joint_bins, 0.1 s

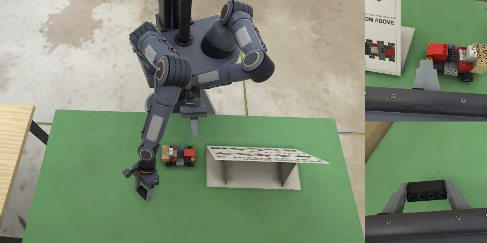R joints -12 64 -50 94 121 9 123, 576 -406 85, 46 -33 -83, -85 -43 -30, 63. L joints -19 82 28 117 32 -82 137, 413 -117 107, 80 -24 -54, -29 -96 0, 0. Torso joints 573. Base. Camera 830 -368 1214, -40 18 -90, 36 93 3

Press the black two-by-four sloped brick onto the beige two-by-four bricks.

121 126 127 134 136 122 136 122 121 135 126 115 122 131 128 0 126 128 128 128
